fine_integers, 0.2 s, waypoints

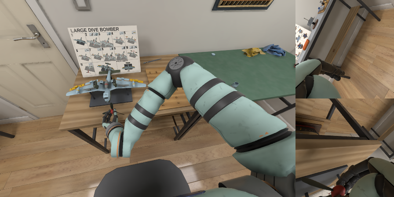R 416 97 905, 98 -13 -13, 5 86 -50, 12, tips 13 28 105, 20 54 105, 6 52 105. L 147 556 903, -21 -1 -98, -15 -99 5, 81, tips 13 10 103, 18 -89 104, 3 -90 105. Base. Camera 147 -12 1340, 59 -13 -80, -18 -98 3
41565,9695,90454,-3387,16937,-4936,1237,1252,2779,10465,2033,5379,10512,553,5173,10512,14714,55600,90294,30852,-2384,-3322,8060,1273,1034,10331,1780,-8905,10425,342,-8954,10525,0,0,0

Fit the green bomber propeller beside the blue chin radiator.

42351,11440,90551,-4134,16333,-4188,43,1374,4057,10128,1878,4594,10262,536,4766,10340,14724,55596,90297,30848,-2383,-3335,8060,1272,1034,10331,1782,-8905,10425,342,-8954,10524,-1,-18,0
